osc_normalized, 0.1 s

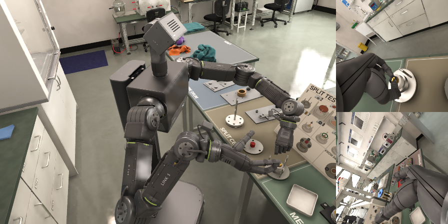R 476 -272 409, 69 72 4, 71 -65 -27, 81, tips 13 -10 103, 18 89 104, 3 90 105, -11 90 102, -24 88 86. L 561 43 96, -1 0 -100, 10 100 0, 6, tips 15 -25 90, 15 -50 92, 6 -38 54, -8 -35 48, -18 -35 44. Base. Camera 434 -729 852, -36 72 -60, 92 39 -8

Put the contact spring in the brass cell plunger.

[0.001, -0.005, -0.001, 0.000, 0.000, 0.000, -1.00, 0.000, 0.000, 0.000, 0.000, 0.000, 0.000, 0.000, 0.000, 0.000, 0.000, 0.000, 0.000, 0.000, 0.000, 0.000, 0.026, -0.039, 0.004, 0.005, 0.004, -0.037, 1.00, 0.000, 0.000, 0.000, 0.002, 0.004, -0.007, 0.000, 0.000, 0.000, 0.000, 0.000, 0.000, 0.000, 0.000, 0.000, 0.000, 0.000, 0.000]
